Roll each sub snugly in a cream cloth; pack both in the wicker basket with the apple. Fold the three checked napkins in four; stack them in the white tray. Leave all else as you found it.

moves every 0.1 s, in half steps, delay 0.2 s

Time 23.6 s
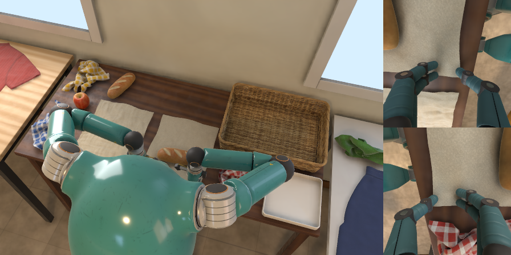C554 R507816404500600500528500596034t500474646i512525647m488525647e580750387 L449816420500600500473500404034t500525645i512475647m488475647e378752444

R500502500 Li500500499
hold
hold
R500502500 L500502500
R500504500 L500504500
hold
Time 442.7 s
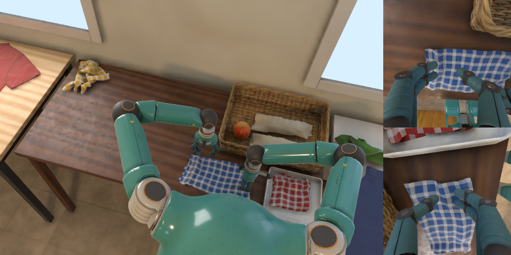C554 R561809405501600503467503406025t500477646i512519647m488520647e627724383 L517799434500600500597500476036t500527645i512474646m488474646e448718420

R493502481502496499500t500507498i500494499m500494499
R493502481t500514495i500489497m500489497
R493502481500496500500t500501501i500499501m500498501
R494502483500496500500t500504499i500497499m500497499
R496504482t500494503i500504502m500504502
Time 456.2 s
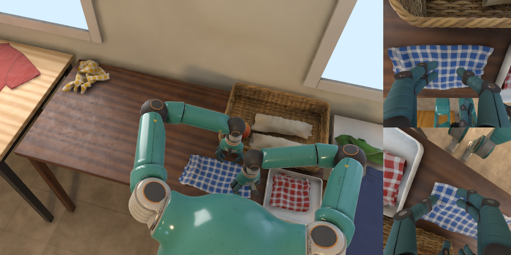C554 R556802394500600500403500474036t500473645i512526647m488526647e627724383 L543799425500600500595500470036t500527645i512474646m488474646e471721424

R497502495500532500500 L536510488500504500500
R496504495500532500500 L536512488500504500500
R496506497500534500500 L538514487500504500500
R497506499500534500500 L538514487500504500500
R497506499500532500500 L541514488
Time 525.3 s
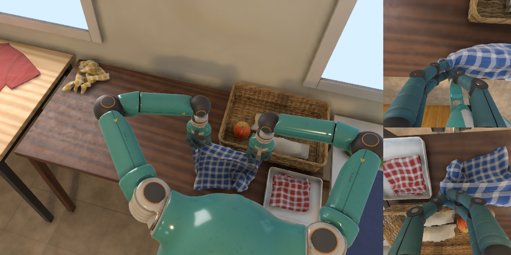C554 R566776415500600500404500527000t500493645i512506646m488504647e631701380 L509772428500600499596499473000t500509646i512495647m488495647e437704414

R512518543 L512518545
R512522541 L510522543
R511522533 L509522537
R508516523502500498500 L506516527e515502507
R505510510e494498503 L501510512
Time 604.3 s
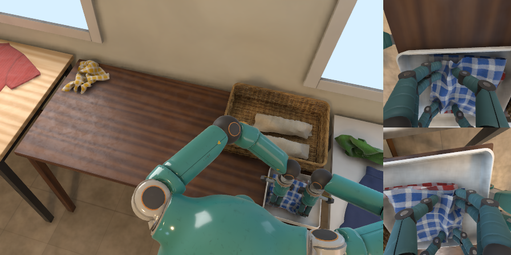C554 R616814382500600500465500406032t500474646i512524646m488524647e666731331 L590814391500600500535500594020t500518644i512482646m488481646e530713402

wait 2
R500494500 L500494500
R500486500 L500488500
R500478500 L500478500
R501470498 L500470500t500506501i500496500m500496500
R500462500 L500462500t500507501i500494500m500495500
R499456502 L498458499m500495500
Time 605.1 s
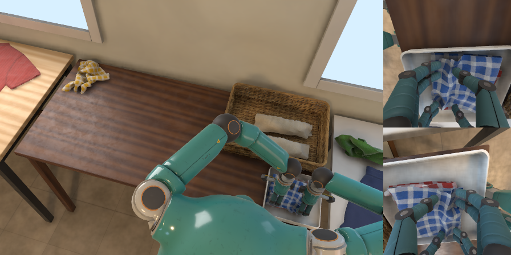C554 R616810382500600500465499406032t500474646i512524646m488524647e666730331 L590811391500600500535500594021t500519645i512481646m488480646e530711402

R502456501 L500458500
R500460500 L499460502
R500466500 L500466500t500501500
R500476500 L500474500
R500488500 L500486500
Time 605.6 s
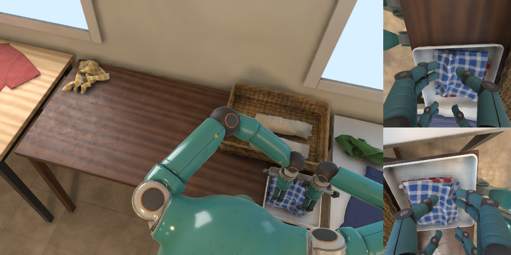C554 R616799382500600500466500406032t500474646i512524646m488524647e667724330 L590800391500600500535500594033t500525646i512475646m488475647e528704403

R500496500
hold
hold
R502510508 L504510509
R505522516 L508522518
R508534523 L511532526
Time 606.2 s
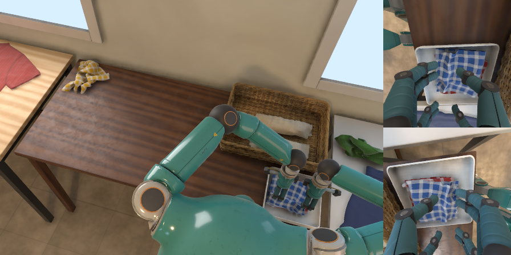C554 R616797382500600500466500406032t500474646i512524646m488524647e667722330 L590797391500600500535500594034t500526646i512475646m488475647e527701403

R511540526501500498500 L511536531
R507538520 L510538524
R505534512 L506534514
R502532505 L503530506
R500530500 L502530501
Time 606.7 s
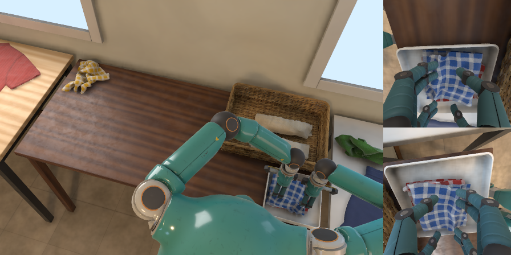C554 R618806387500600500465500406032t500474646i512524646m488524647e666728333 L593807398500600499535501594034t500526646i512475646m488475647e528710403

R499524497e498506504 L500526500
R501520498 L500522500
R500512500 L500514500
R499508497 L499508497
R497504496 L499504497
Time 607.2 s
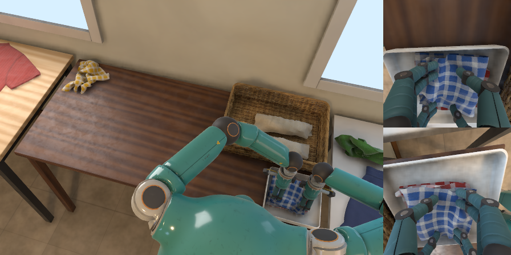C554 R618812388500600500465500406032t500474646i512524646m488524647e665731334 L593813398500600500535501594034t500526646i512475646m488475647e530715402

R498502495 L498502495
hold
hold
hold
hold
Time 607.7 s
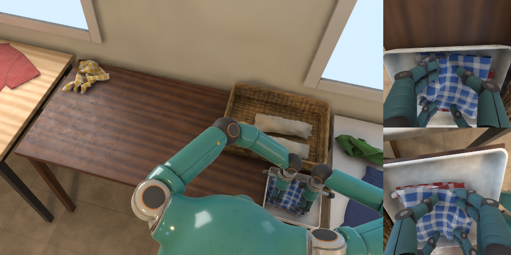C554 R618813387500600500465500406032t500474646i512524646m488524647e665731334 L592814397500600500535500594034t500526646i512475646m488475646e530716402

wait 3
R502484501 L500486500
R502468501 L500470500
R498450499 L498452499
R496440498 L493440496
R495434493 L486434497
R491436488 L477436492
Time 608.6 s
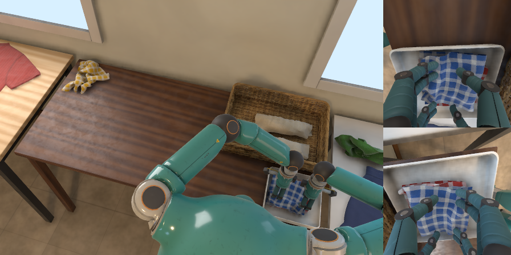C554 R618807387500600500465500406032t500474646i512524646m488524647e666728333 L592808397500600500535500594034t500526646i512475646m488475646e529712403

R490438485500502500500 L471438491500502500500
R487440486500506500500 L466440491500504500500
R483444489499510502500 L464442492500510500500
R481448492499514502500 L461446493499514502500
R479452493500516500500 L457448495499516502500
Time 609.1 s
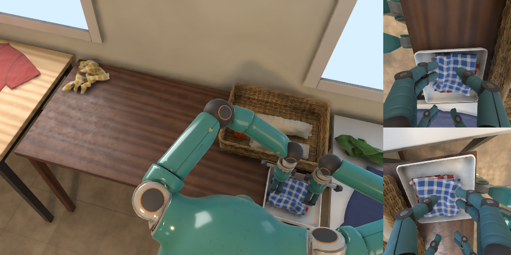C554 R615790384500600501464501407032t500474646i512524646m488524647e667719331 L586791395500600500536500593034t500526646i512475646m488475646e522697406

R474454493498516499500 L454452496499516502500
R477464497498514499500 L460462499500514500500
R483476498500510500500 L469474499500510500500
R492488498500506500500 L485486499499506502500
hold
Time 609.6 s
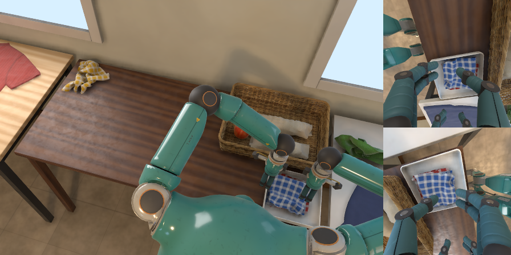C554 R610777382500600500452500413032t500474646i512524646m488524647e666714333 L575778394500600500548500587034t500526646i512475646m488475646e510685409

hold
hold
hold
B500501500
B500503500
B501505500
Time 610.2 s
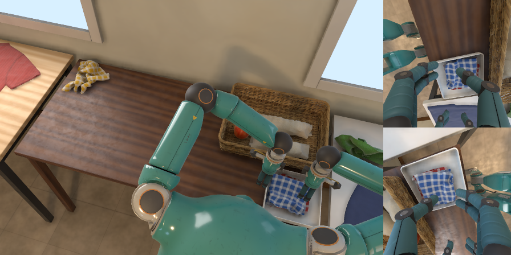C554 R609776381500600500449500414032t500474646i512524646m488524647e666714334 L573776394500600500551500586034t500526646i512475646m488475646e509684410

L497500501 B501507500
B502510500
B502512500
B502514500
B502516500
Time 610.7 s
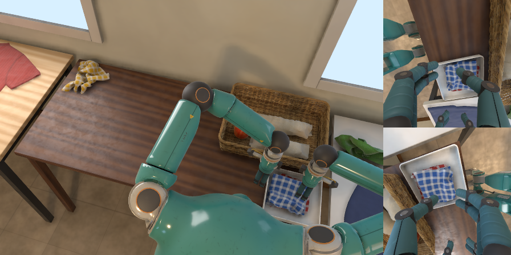C554 R606776383500600500449500414032t500474646i512524646m488524647e663714335 L570776395499600500551500586034t500526646i512475646m488475646e506684411

B503519500
B503521500
B503522500
B503524500
B504526500
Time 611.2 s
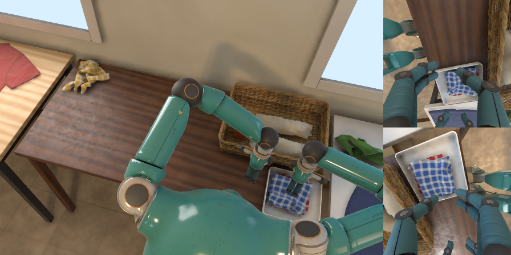C554 R597776386500600500449500414032t500474646i512524646m488524647e655714339 L562776399500600500551500586034t500526646i512475646m488475646e497684415

B504527500
B504529500
B505531500
B505532500
B505533500
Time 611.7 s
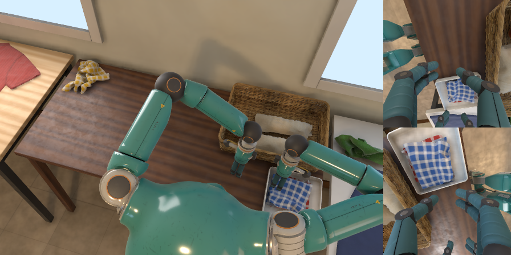C554 R584776392500600500449500414032t500474646i512524646m488524647e642714344 L549776405500600500551500586034t500526646i512475646m488475646e484684420

B505534500
B505536500
B505537500
B506538500
B506539500
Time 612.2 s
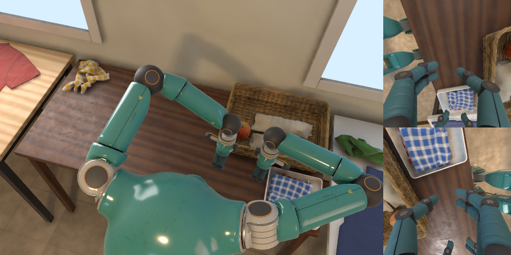C554 R568776400500600500449500414032t500474646i512524646m488524647e625714352 L532776412500600500551500586034t500526646i512475646m488475646e468684428

B506539500
B506540500
B506540500
B506541500
B506541500
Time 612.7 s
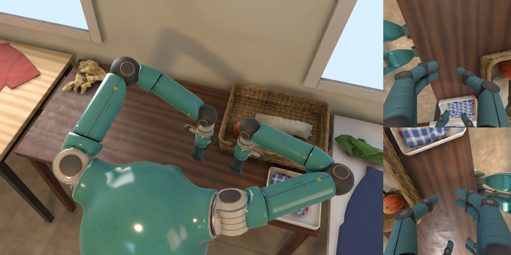C554 R548776408500600500449500414032t500474646i512524646m488524647e606714361 L512776421500600500551500586034t500526646i512475646m488475646e448684437

B506541500
B506541500
R500500500 B506541500
B506541500
B506540500
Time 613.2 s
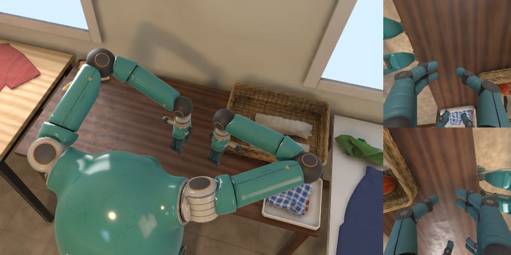C554 R528776418500600500449500414032t500474646i512524646m488524647e585714370 L492776430500600500551500586034t500526646i512475646m488475646e428684446

B506540500
B506539500
B505538500
B505537500
B505537500
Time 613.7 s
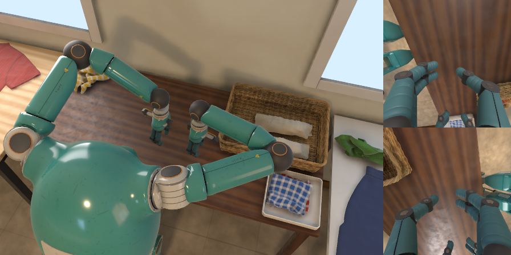C554 R508776427500600500449500414032t500474646i512524646m488524647e565714379 L472776439500600500551500586034t500526646i512475646m488475646e408684455

B505536500
B505534500
B505533500
B505531500
B505530500
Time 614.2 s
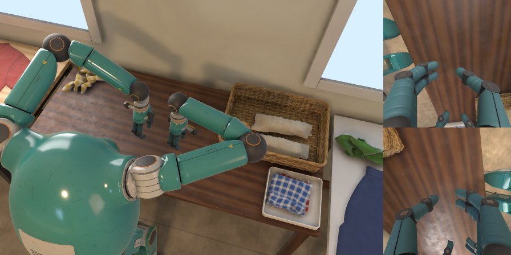C554 R491776434500600500449500414032t500474646i512524646m488524647e547714387 L456776446500600500551500586034t500526646i512475646m488475646e390684463

B504528500
B504527500
B504525500
B503523500
B503522500
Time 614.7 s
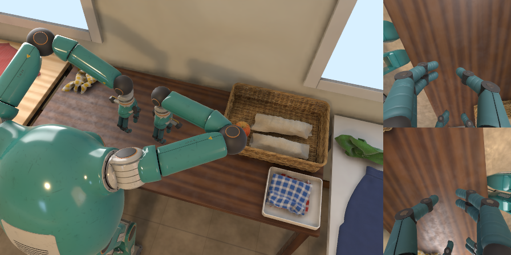C554 R475776441500600500449500414032t500474646i512524646m488524647e533714394 L439776454500600500551500586034t500526646i512475646m488475646e375684469

B503520500
B503517500
B502515500
B502513500
B502511500
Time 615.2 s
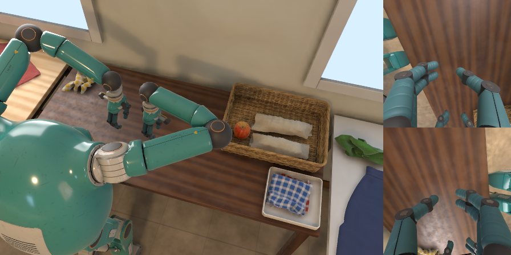C554 R465776446500600500449500414032t500474646i512524646m488524647e522714398 L429776458500600500551500586034t500526646i512475646m488475646e365684474

B501509500
B501507500
B501505500
hold
hold
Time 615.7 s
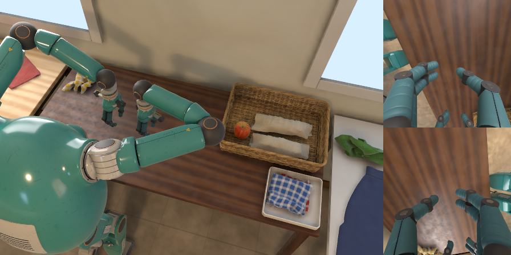C554 R460776448500600500449500414032t500474646i512524646m488524647e517714401 L424776461500600500551500586034t500526646i512475646m488475646e360684476

hold
E503500
E517497
E544491
E576485
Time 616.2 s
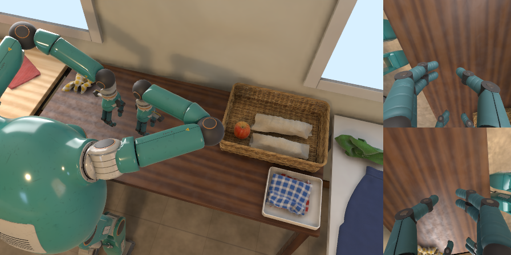C554 R459776448500600500449500414032t500474646i512524646m488524647e517714401 L424776461500600500551500586034t500526646i512475646m488475646e359684477

E608479
E632474
E647471
E651471
E644472
